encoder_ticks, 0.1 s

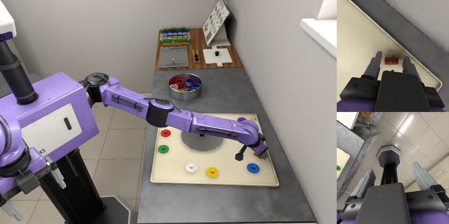R joints 148 39 64 106 97 115 -160, 401 -137 369, 0 0 -100, 0 -100 0, 94. L joints 86 8 -66 36 67 -54 53, 646 613 37, 18 50 -85, 94 -34 0, 53. Torso joints 780. Base. Camera 840 -132 857, -54 54 -64, 74 67 -6
3737,2493,2781,3253,3151,3357,226,94,3022,2139,1292,2454,2815,1434,2651,53,780,0,0,2048

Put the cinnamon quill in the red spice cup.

3737,2494,2781,3255,3151,3357,226,94,3008,2144,1294,2441,2811,1443,2658,53,780,0,0,2048
